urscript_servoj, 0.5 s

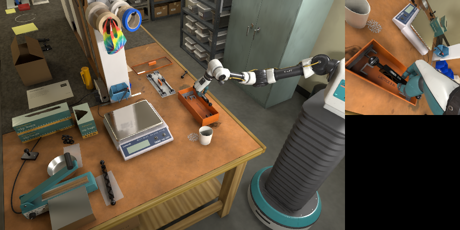R joints 37 48 70 31 -89 -9, 465 -629 125, -28 -14 -95, 94 -25 -24, 0, tips 16 38 123, 16 56 124, 7 45 63, -10 43 56, -22 41 50. Torso joints 452. Base. Camera 1372 226 1120, -44 -57 -69, -79 61 0
servoj([0.6522, 0.8407, 1.2202, 0.5337, -1.5531, -0.1485])
rq_move(255)
set_thumb([0.016, 0.038, 0.123])
set_index([0.016, 0.056, 0.124])
set_middle([0.007, 0.045, 0.063])
set_ring([-0.010, 0.043, 0.056])
set_little([-0.022, 0.041, 0.050])
set_torso([0.452])
set_base([0.000, 0.000, 0.0000])

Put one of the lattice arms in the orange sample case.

servoj([0.6142, 0.8688, 1.2020, 0.6067, -1.4977, -0.2381])
set_thumb([0.016, 0.044, 0.122])
set_index([0.017, 0.049, 0.122])
set_base([0.000, 0.000, -0.0001])
